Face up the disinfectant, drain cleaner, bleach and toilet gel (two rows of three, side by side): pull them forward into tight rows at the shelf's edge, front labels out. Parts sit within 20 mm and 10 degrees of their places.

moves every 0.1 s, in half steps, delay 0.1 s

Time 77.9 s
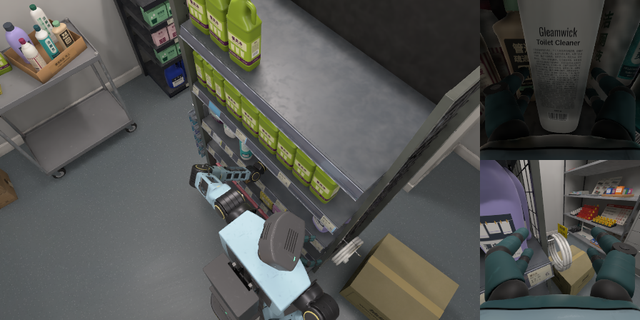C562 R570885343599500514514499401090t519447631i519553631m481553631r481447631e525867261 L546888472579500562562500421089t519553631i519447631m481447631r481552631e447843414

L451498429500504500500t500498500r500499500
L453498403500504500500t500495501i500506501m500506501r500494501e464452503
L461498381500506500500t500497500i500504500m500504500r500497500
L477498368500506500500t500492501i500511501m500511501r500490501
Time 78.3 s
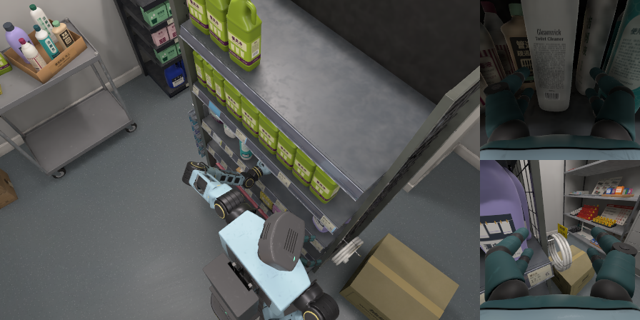C562 R570885343599500513513499401090t519447631i519553631m481553631r481447631e525867262 L539888461580500560560500420084t519550631i519450632m481449632r481550632e442836413

L489498366500506500500t500500499i500500499m500501499r500500499
L498498374500506500500t500501499
L503498387502506498500t500503499m500496499
L506498409502506498500
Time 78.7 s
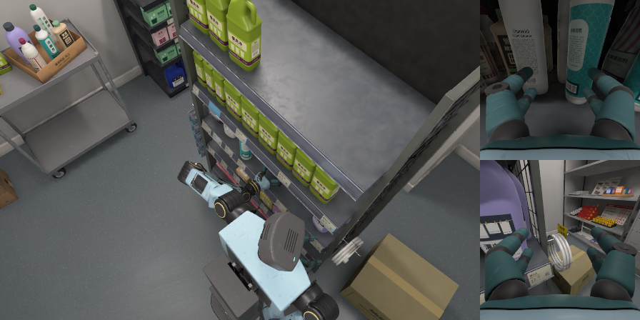C562 R570885343599500513513499401090t519447631i519553631m481553631r481447631e525867261 L537888441582501558558500418080t519548631i519452631m481453631r481548631e438833412

L506498429t500500501r500501500
L505498456
L503498475500502500500
hold
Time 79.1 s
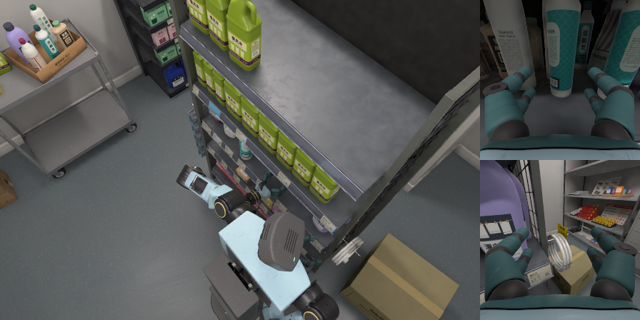C562 R570885343599500514514499401090t519447631i519553631m481553631r481447631e525867261 L537888430583500556556500417082t519549631i519451631m481451631r481549631e437836409

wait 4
L502500500
hold
hold
L502500498
L502500498
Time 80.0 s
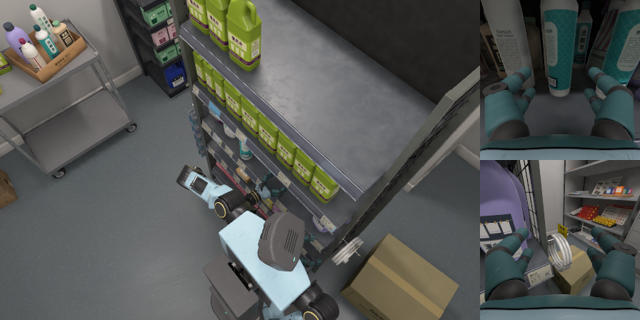C562 R570885343599500514514499401090t519447631i519553631m481553631r481447631e525867261 L538888429583500556556500417082t519549631i519451631m481451631r481549631e437836409

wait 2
L513500505
L526500515500498500500
L544498526500494500500
L561498536500492500500
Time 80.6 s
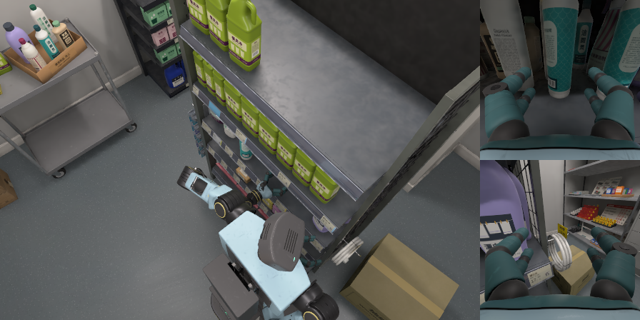C562 R570885343599500514514499401090t519447631i519553631m481553631r481447631e525867261 L540888431583500556556500417082t519549631i519451631m481451631r481549631e437838409

L572498542500492500500
L577498547500492500500
L570498545500492500500
L561498540
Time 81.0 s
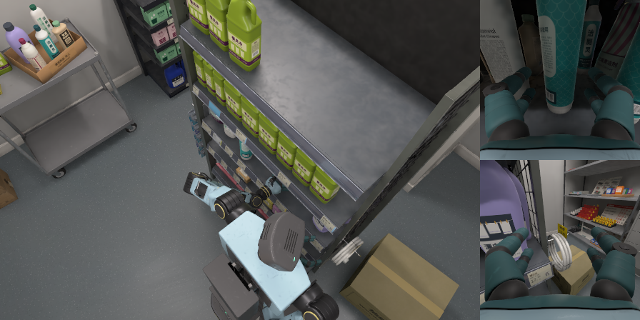C562 R570885343599500514514499401090t519447631i519553631m481553631r481447631e525867261 L551888438580499560560500420082t519549631i519451631m481451631r481549631e442846406

L550498533500496502500
L538498525498496502500
L524498516
hold
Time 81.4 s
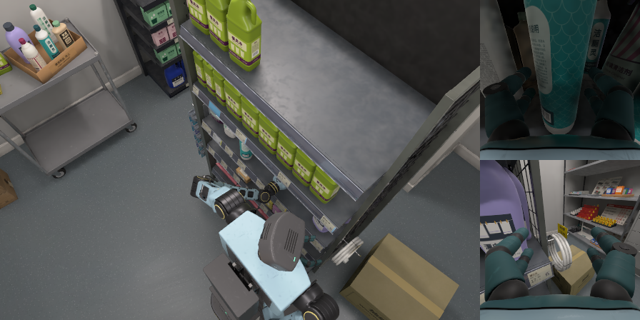C562 R570885343599500514514499401090t519447631i519553631m481553631r481447631e525867261 L559888444578500563563500422082t519549631i519451631m481451631r481549631e448852405

L504498501500500500500
Lt500495499i500507500m500506500r500494500
Lt500489499i500513500m500512500r500488500
Lt500489500i500513500m500512500r500488500
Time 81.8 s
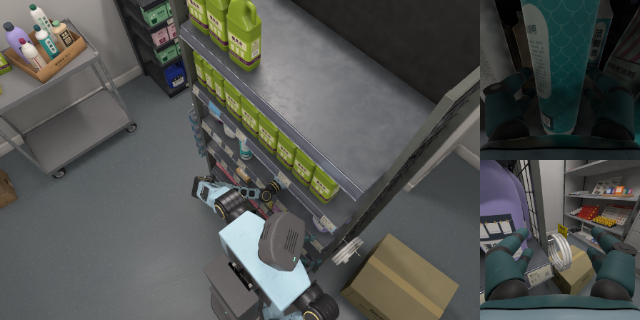C562 R570885343599500514514499401090t519447631i519553631m481553631r481447631e525867261 L560888444578500563563500422077t519546631i519453631m481453631r481547631e449853405

Lt500487500i500512500m500512500r500488500
Lt500498500i500502500m500502500r500498500
Lt500494499i500511499m500511499r500490499
Lt500484497i500526495m500525495r500476495
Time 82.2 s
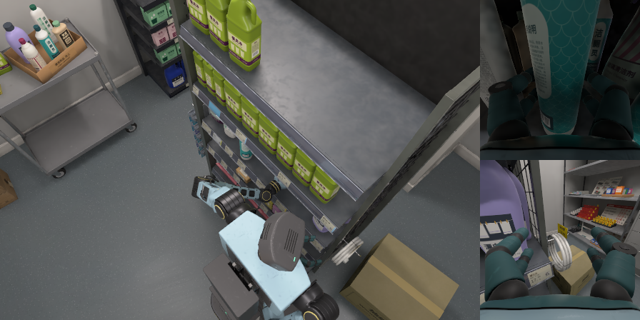C562 R570885343599500514514499401090t519447631i519553631m481553631r481447631e525867261 L560888444578500563563500422059t519537631i519462631m481462631r481537631e449853405

Lt500475494i500538489m500537489r500464489
hold
L499494496
L500490498t500478495r500467490
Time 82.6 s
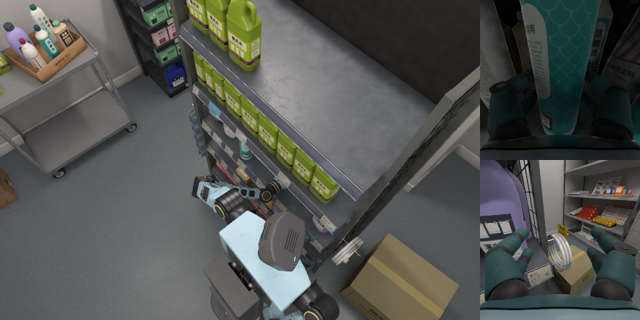C562 R570885343599500514514499401090t519447631i519553631m481553631r481447631e525867261 L560888444578500563563500422054t519535630i519464631m481464631r481534630e449853405

L500488498m500536489
hold
hold
hold
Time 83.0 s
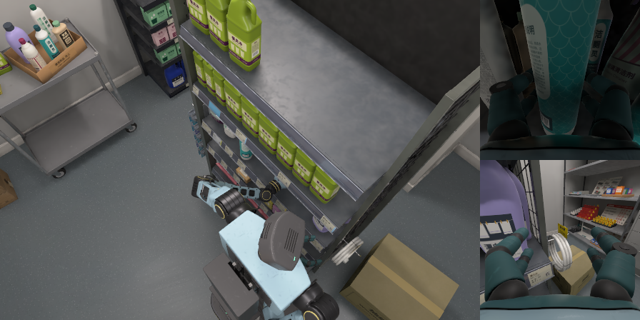C562 R570885343599500514514499401090t519447631i519553631m481553631r481447631e525867261 L560887444578500563563500422054t519534630i519464631m481464631r481534630e449853405

hold
hold
L486496503500498500500
L471496510500494500500
L449496521500490500500e476470513
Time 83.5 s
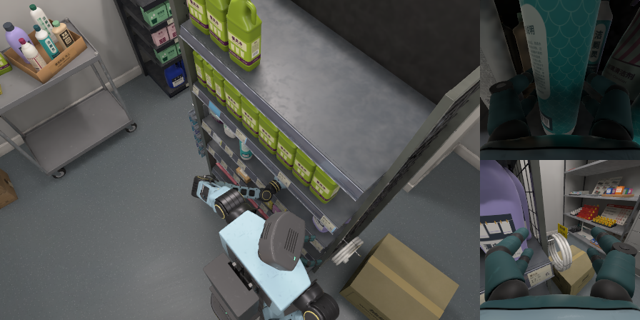C562 R570885343599500514514499401090t519447631i519553631m481553631r481447631e525867261 L559887444578500563563500422054t519534630i519464631m481464631r481534630e448853405

L430494529500488500500
L414494540502484500500
L402494551502480500500
L404496561502478500500
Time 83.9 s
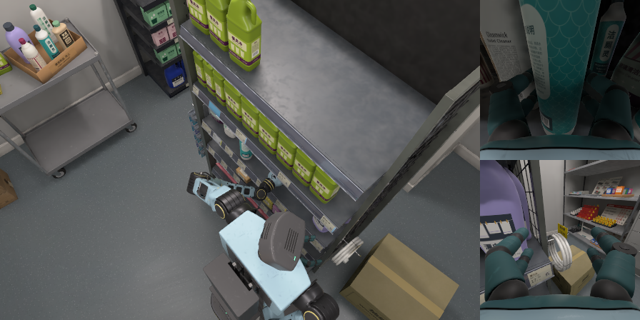C562 R570885343599500514514499401090t519447631i519553631m481553631r481447631e525867261 L550887449574500567567500426054t519534630i519464631m481464631r481534630e444847407

L413496565500478500500
L436496564500480500500
L458494562500484500500
L478494553502488500500
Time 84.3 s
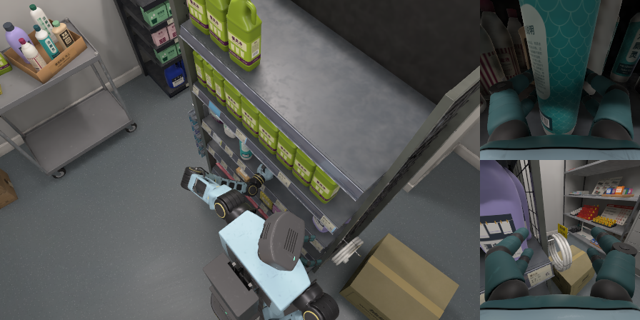C562 R570885343599500514514499401090t519447631i519553631m481553631r481447631e525867261 L535887459566500575575500434054t519534630i519464631m481464631r481534630e439840409

L490496543502490500500
L497502527
L499508513t500484497i500528493m500528493r500475494
L498508502t500494500i500510499m500510499r500491499
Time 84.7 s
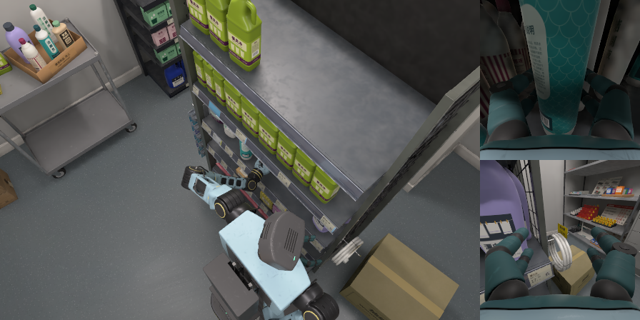C562 R570885343599500514514499401090t519447631i519553631m481553631r481447631e525867261 L533887467562500579579500438054t519534630i519464631m481464631r481534630e440840410

Lt500501500i500499500m500499500r500501500
Lt500503500i500497500m500497500r500503500
Lt500505500i500495500m500495500r500505500
Lt500513500i500488500m500488500r500513500
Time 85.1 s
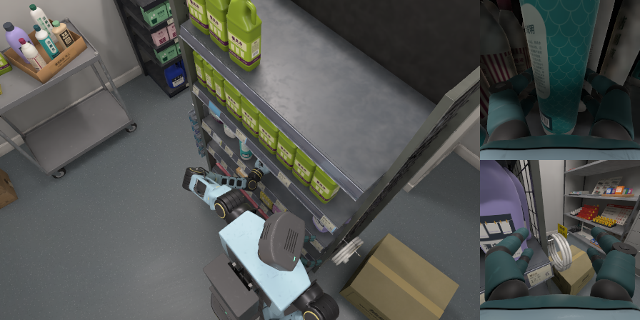C562 R570885343599500514514499401090t519447631i519553631m481553631r481447631e525867261 L533888468561499579579500439059t519537630i519461631m481461631r481536631e441841409

Lt500513500r500513500
Lt500508500i500494500m500494500r500508500
L502498498t500501501
hold
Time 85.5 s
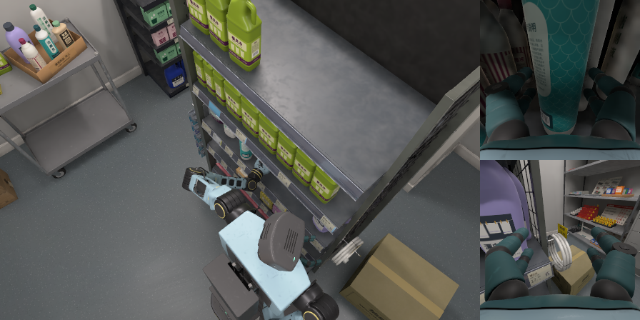C562 R570885343599500514514499401090t519447631i519553631m481553631r481447631e525867261 L532888468561500579579500439082t519549630i519451631m481451631r481548631e441841409

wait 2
L491498488
L483498475
L472498455
L473498436t500496500i500504500m500504500r500496501
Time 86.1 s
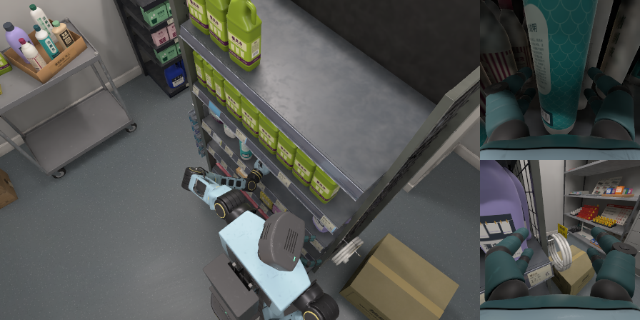C562 R570885343599500514514499401090t519447631i519553631m481553631r481447631e525867261 L532888467561500579579500439080t519548631i519452631m481452631r481548631e440840409

L489498418500500500500t500495500i500509501m500510501r500489501e486490491
L515498407t500497500i500504500m500504500r500495500
L552498414500502500500t500496500i500504500m500504500r500496500
L584498432500506500500t500496500i500505500m500505500r500495500
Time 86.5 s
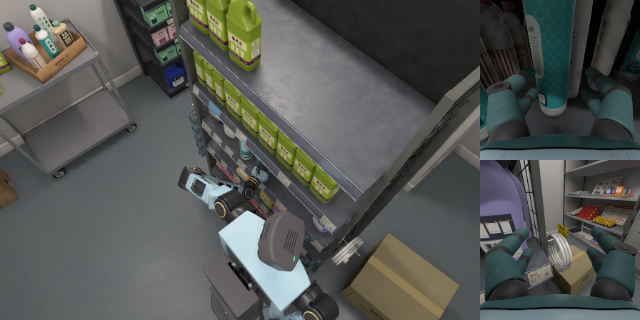C562 R570885343599500514514499401090t519447631i519553631m481553631r481447631e525867261 L529888455561500579579500439071t519544631i519457632m481458632r481542632e437839408

L605496456t500488499i500518498m500518498r500483498
L615496474500508500500t500497500i500505500m500505500r500495500
L610496488500508500500t500501500i500497500m500497500r500504500
L597498494i500492500
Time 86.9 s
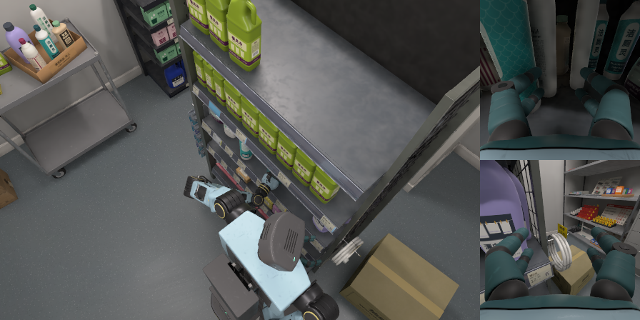C562 R570885343599500514514499401090t519447631i519553631m481553631r481447631e525867262 L543888447563500578578500437052t519536631i519468631m481468631r481532631e443850402

L577498496500506500500m500494500
L561498498
L538498498
hold
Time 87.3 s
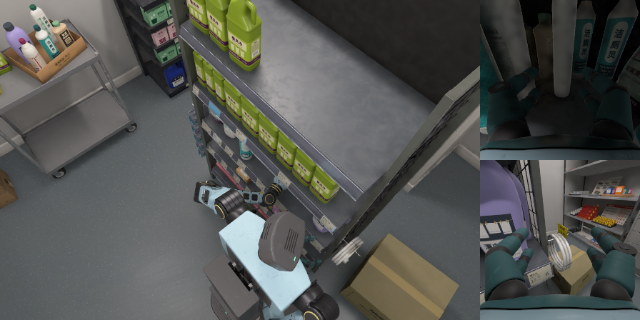C562 R570885343599500514514499401090t519447631i519553631m481553631r481447631e525867262 L557888446565500576576500435064t519540631i519460631m481460631r481540631e451858400

hold
hold
hold
R514500487500498500500 L496498482500502500500
R530500475502496500500 L491498465500504500500
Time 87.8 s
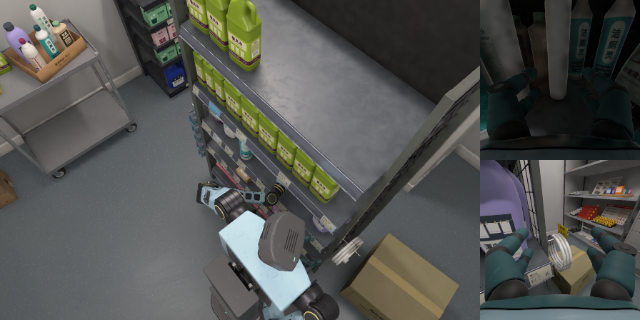C562 R570885343599500514514499401090t519447631i519553631m481553631r481447631e525867262 L559888446565500576576500435064t519540631i519460631m481460631r481540631e453859400

R554500454502492500500 L483498438500506500500
R571500436500488500500 L478498415500506500500e473494487
R583500416500484500500 L475498391500508500500
R586500401500480500500 L478498374502508500500
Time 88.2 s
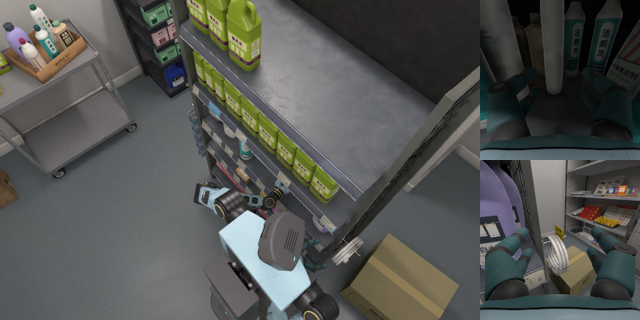C562 R577885337599500517517500401090t519447631i519553631m481553631r481447631e529867254 L557888438567501574574500433064t519540631i519460631m481460631r481541631e450858399

R577500396500480500500 L484500364502508500500
R563498401500482500500 L496500360500510500500t500506500i500494500m500494500r500505500
R548498417502486500500 L507498358500510500500
R534498436502488500500 L518498359500510500500t500506500m500494500r500505500
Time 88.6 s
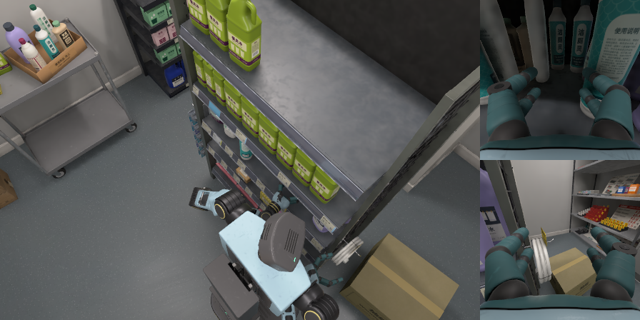C562 R589886322596501528528500404090t519447631i519553631m481553631r481447631e540861234 L555888418571501571571500429066t519541631i519459631m481459631r481541631e446859393

R520498459 L526498360502508500500t500514500i500485500m500485500r500515500
L533498363502508498500t500506500i500494500m500494500r500507500e532538436
L537500364500510498500t500515500i500484500m500484500r500516500
L538498368500510500500t500517497i500482497m500482497r500518497
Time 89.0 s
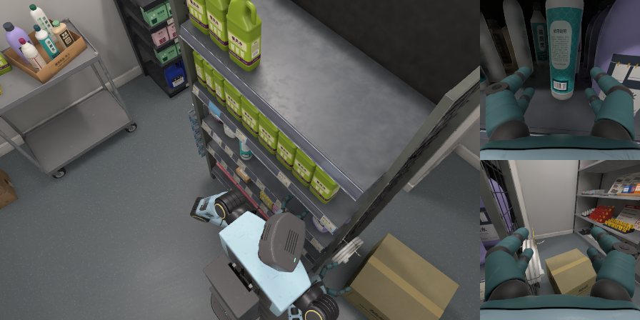C562 R594885314594500534534500406090t519447631i519553631m481553631r481447631e547855226 L558888395574500568568500426090t519554632i519447632m481447632r481552632e449865382

L536500378500510500500
L533498393500508500500
L527498415
L521498434500506500500
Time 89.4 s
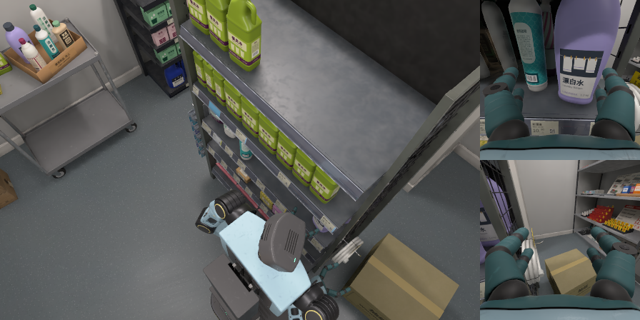C562 R594885314594500533533500406090t519447631i519553631m481553631r481447631e547855225 L564888375576500565565500424112t519570629i519431629m481431629r481569629e455869372

L514500458
hold
hold
hold
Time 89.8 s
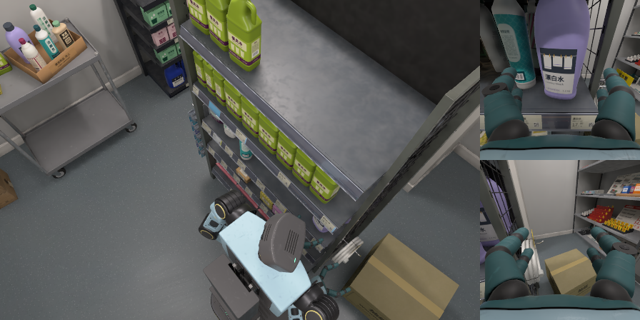C562 R594885314594500533533500406090t519447631i519553631m481553631r481447631e547855226 L566888367578500563563500422112t519570629i519430629m481430629r481570629e458871367

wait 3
R500500502 L498500502
L499500504
R498502502
hold
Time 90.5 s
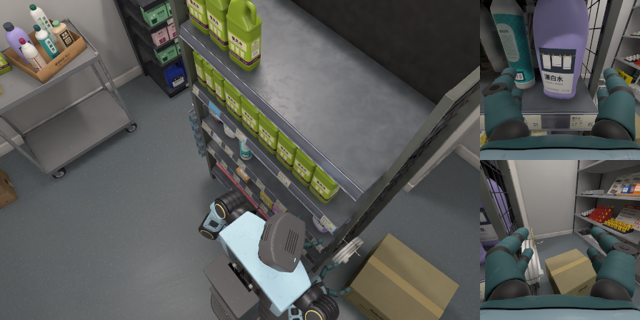C562 R594885314594500533533500406090t519447631i519553631m481553631r481447631e547855226 L567888367578500563563500422112t519570629i519430629m481430629r481570629e458871367

R498500502
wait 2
L513500512
R500500500 L530502525
L549514539
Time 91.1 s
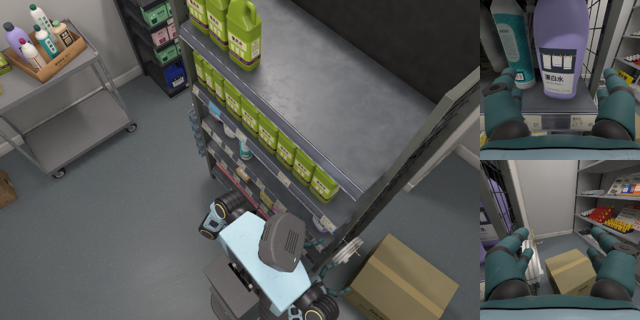C562 R594885314594500533533500406090t519447631i519553631m481553631r481447631e546855226 L567888367578500563563500422112t519570629i519430629m481430629r481570629e458871367

L561528547e550514514
Re508502500 L564538552e557514519
L564540552
L557530549498500500500
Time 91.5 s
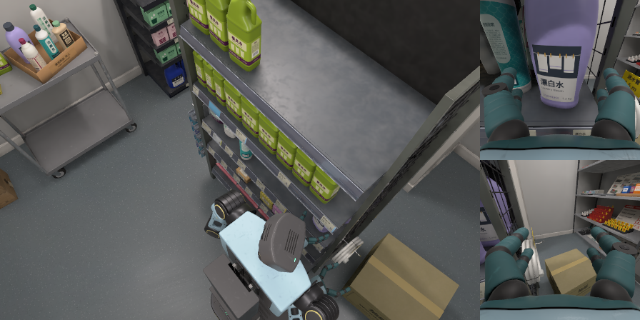C562 R594885314594500533533500406090t519447631i519553631m481553631r481447631e547855226 L576891374578500563563500422112t519570629i519430629m481430629r481570629e465873369

L550518543
L540506537
L530502528
L518500519
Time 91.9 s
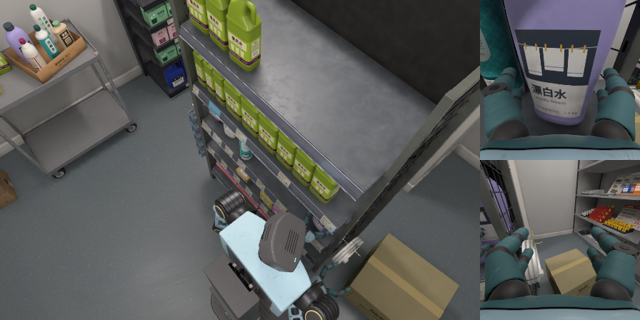C562 R594885314594500533533500406090t519447631i519553631m481553631r481447631e548855226 L584895381578500563563500422112t519570629i519430629m481430629r481570629e472874371

hold
hold
Lt500494502i500505502m500507502r500494502
Lt500487502i500512502m500513502r500488502
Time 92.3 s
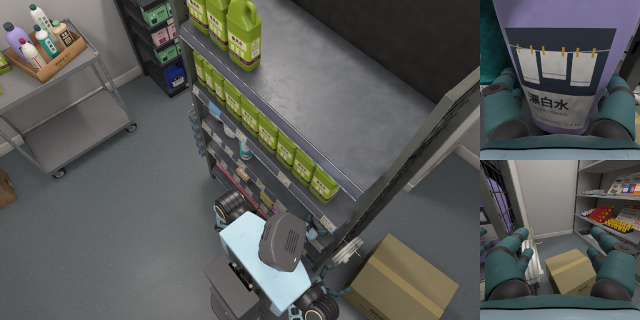C562 R594885314594500533533500406090t519447631i519553631m481553631r481447631e548855226 L587895383578500563563500422112t519570629i519430629m481430629r481570629e474874372

Li500511502
Lt500499501i500513501m500513501r500487501
Li500501501m500505501
Lt500487503i500515504m500514503r500487503
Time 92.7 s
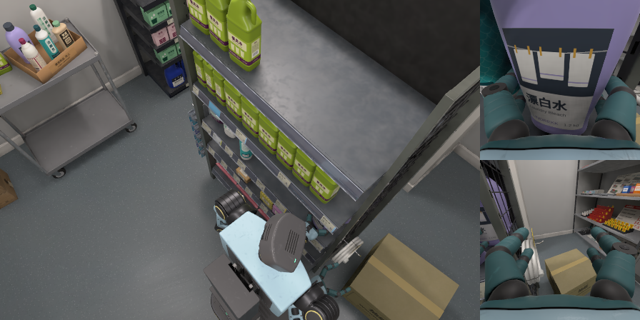C562 R594885314594500533533500406090t519447631i519553631m481553631r481447631e548855226 L587895383578500563563500422107t519562630i519439630m481441631r481559631e474874371

Lt500473503i500529504m500527503r500472504
Lt500465502i500543501m500540500r500459501
L498498502t500469502i500544500m500541500r500459500
L498492502t500471502i500545500m500542500
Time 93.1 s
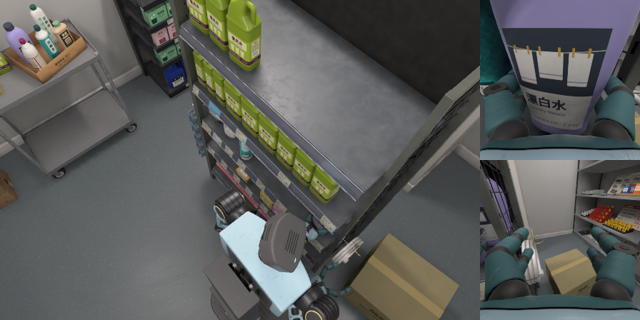C562 R594885314594500533533500406090t519447631i519553631m481553631r481447631e548855226 L587895383578500563563500422103t519559631i519440631m481443631r481557631e474874371

L498488502i500544500
L498486502
hold
hold
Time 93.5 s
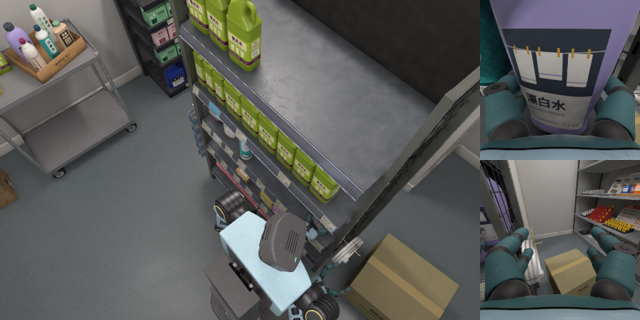C562 R594885314594500533533500406090t519447631i519553631m481553631r481447631e548855226 L587895384578501563563500422102t519558631i519440631m481443631r481556631e473875371

hold
hold
hold
L482494504
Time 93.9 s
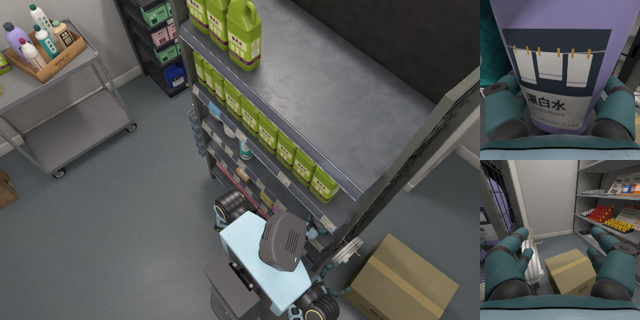C562 R594885314594500533533500406090t519447631i519553631m481553631r481447631e548855226 L587894384578500563563500422102t519558631i519440631m481443631r481556631e473874372

L465494507500498500500
L438494515
L415492526500496500500
L396492542e415472544
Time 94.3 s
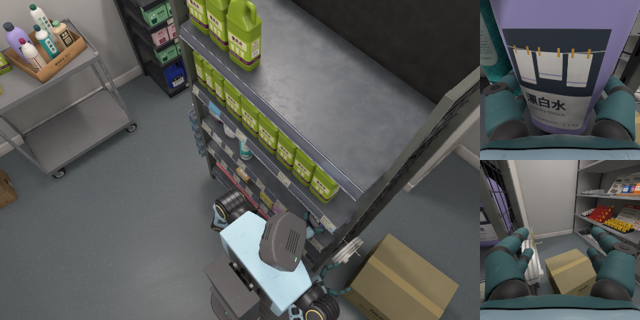C562 R594885314594500533533500406090t519447631i519553631m481553631r481447631e548855226 L581894385578501563563500422102t519558631i519440631m481443631r481556631e469874373

L387492556502496500500e409462555
L393494573502494500500e415454563
L405494583
L430494584
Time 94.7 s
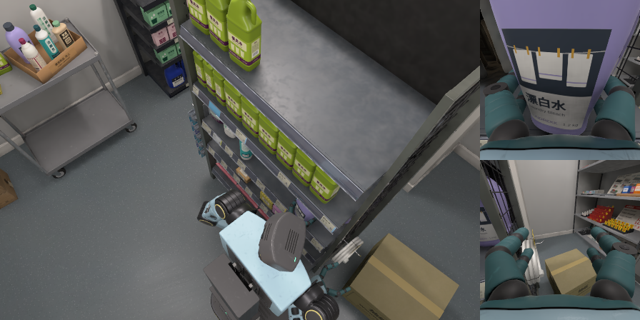C562 R594885314594500533533500406090t519447631i519553631m481553631r481447631e548855226 L564893394576501565565500424102t519558631i519440631m481443631r481556631e455868380

L451494580502496500500
L469494566
L480496551
L488502531
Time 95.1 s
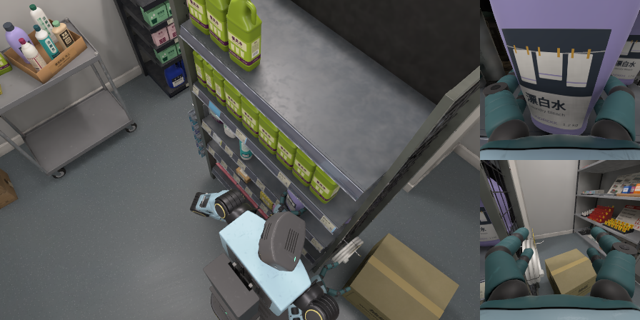C562 R594885314594500533533500406090t519447631i519553631m481553631r481447631e548855226 L556893407576500566566500424102t519558631i519440631m481443631r481556631e448862389

L495512515500498500500t500479502i500533502m500532501r500470501
Lt500493501i500511502m500511502r500490502
Lt500501500i500499500m500499500r500501500
Lt500503500i500497500m500497500r500503500
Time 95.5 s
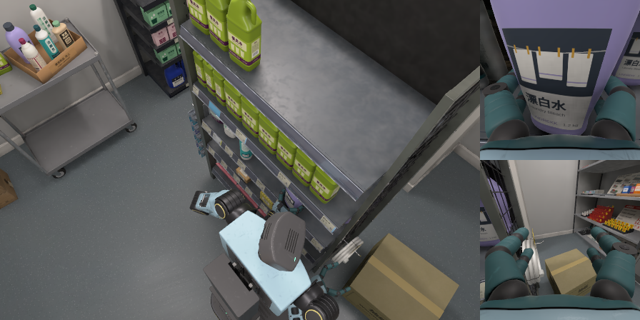C562 R594885314594500533533500406090t519447631i519553631m481553631r481447631e548855226 L555895410575500566566500425104t519560630i519439631m481442631r481557631e448861390

Lt500504501i500496501m500496501r500504501
Lt500510498i500491497m500490498r500512498
Lt500509498i500490497m500489498
Lt500506498i500494498m500493498r500507498
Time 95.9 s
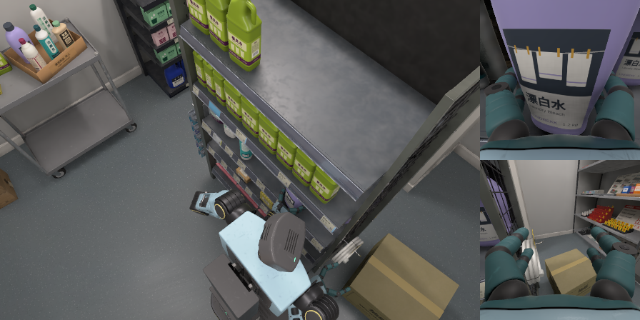C562 R594885314594500533533500406090t519447631i519553631m481553631r481447631e548855226 L555895409575500566566500425112t519568630i519432630m481434630r481565631e448861390

Lt500501500i500499500m500498499r500502499
Lt500498501i500503501m500501500
hold
Lt500499500
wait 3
L487500488
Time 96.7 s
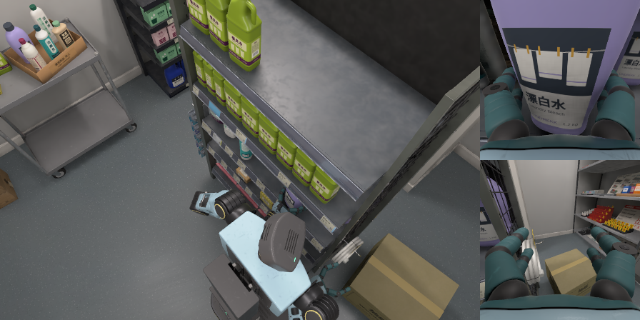C562 R594885314594500533533500406090t519447631i519553631m481553631r481447631e548855226 L555895409575500566566500425112t519569629i519431629m481430629r481569629e448861390

L474500475500502500500
L461500449500506500500
L458500427500510500500
L473496401500512498500
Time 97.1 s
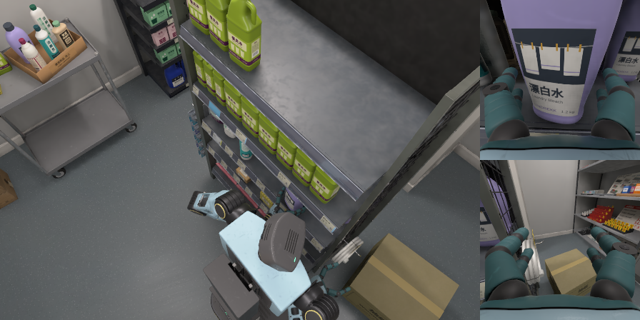C562 R594885314594500533533500406090t519447631i519553631m481553631r481447631e548855226 L551895405576501565565500424112t519569629i519431629m481430629r481569629e445860389

L498492384502516498500t500501500i500499500r500501500e498510470
L530484377502520498500e515524464
L558476384500522500500e529532463
L587468406500524500500
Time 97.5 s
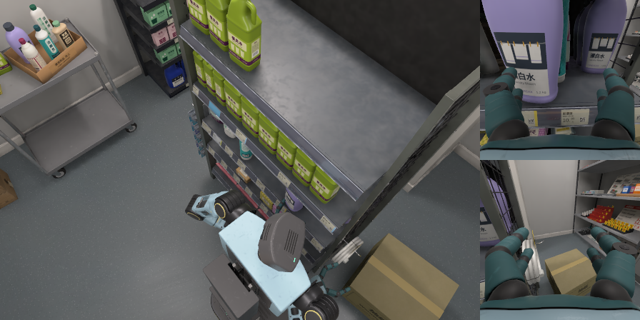C562 R594885314594500533533500406090t519447631i519553631m481553631r481447631e548855226 L551894387581500558558500419112t519570629i519430629m481430629r481570629e444861385

L607466433500526500500
L621470473500530500500
L626478507500530500500
L617486533500528500500
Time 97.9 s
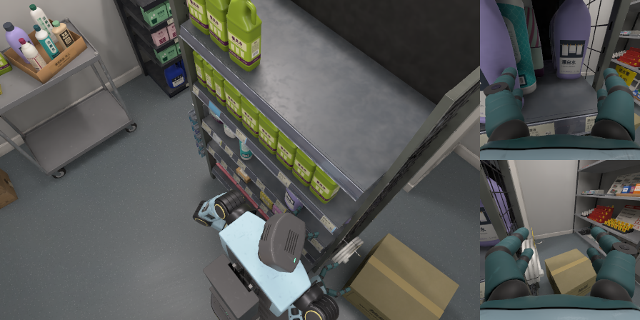C562 R594885314594500533533500406090t519447631i519553631m481553631r481447631e548855226 L568889377588500547547500412112t519570629i519430629m481430629r481570629e451867380

L603492544500524500500
L582496542500520500500
L563498536500516500500
L538498525
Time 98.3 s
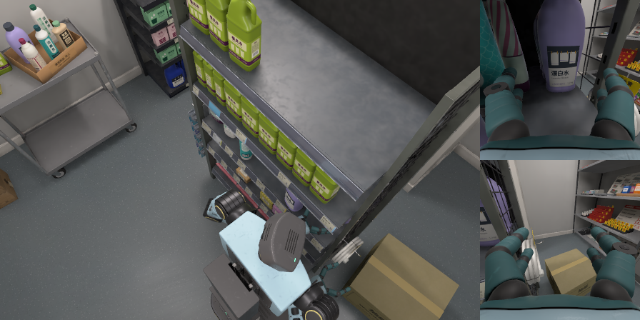C562 R594885314594500533533500406090t519447631i519553631m481553631r481447631e548855226 L584888382593500536536500407112t519570629i519430629m481430629r481570629e461870385

hold
hold
hold
hold
